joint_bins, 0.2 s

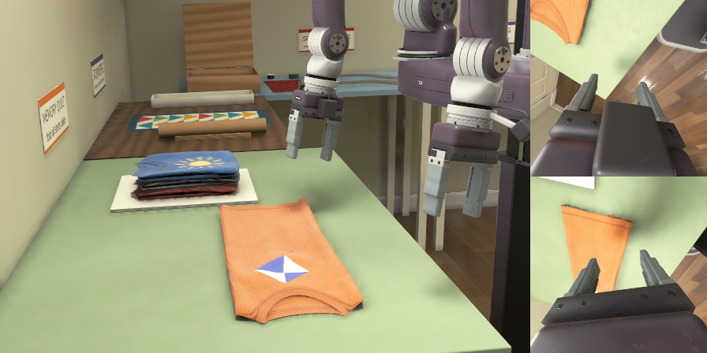R joints 1 21 34 125 2 -12 -93, 345 -197 131, 20 -1 -98, -98 0 -20, 72. L joints 4 24 31 127 2 -13 -96, 348 212 131, 21 2 -98, -98 0 -21, 72. Torso joints 809. Base. Camera 1031 908 456, -45 -85 -27, -88 47 -3

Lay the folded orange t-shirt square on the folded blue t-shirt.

128 129 126 125 117 133 134 196 125 129 127 126 129 132 134 195 128 128 128 128
